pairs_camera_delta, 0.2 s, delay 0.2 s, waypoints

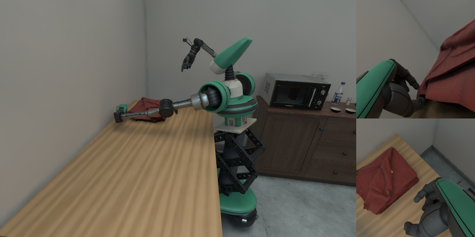R 45 -387 1481, -30 92 -27, -36 15 92, 27, tips 15 18 124, 15 76 125, 6 43 74, -10 40 66, -21 39 59. L -406 -45 1483, -10 32 94, 4 95 -32, 8, tips 15 -30 124, 15 -62 126, 6 -43 74, -10 -40 66, -21 -40 59. Base. Camera 1434, 4 -91 -42

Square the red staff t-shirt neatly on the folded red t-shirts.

R: position x=+0 y=+0 z=+0 thumb thumb_x=+0 thumb_y=+0 thumb_z=+0 index index_x=+0 index_y=+0 index_z=+0 middle middle_x=+0 middle_y=+0 middle_z=+0 ring ring_x=+0 ring_y=+0 ring_z=+0 little little_x=+0 little_y=+0 little_z=+0 | L: position x=-1 y=+2 z=+0 rotation rx=-0.1 ry=+0.1 rz=+0.0 grip=-8 thumb thumb_x=+0 thumb_y=-7 thumb_z=+0 index index_x=+1 index_y=+8 index_z=+0 middle middle_x=+0 middle_y=+0 middle_z=+0 ring ring_x=+0 ring_y=+0 ring_z=-1 little little_x=+0 little_y=+0 little_z=+0 | base forward=+0 left=+0 turn_left=+0.0
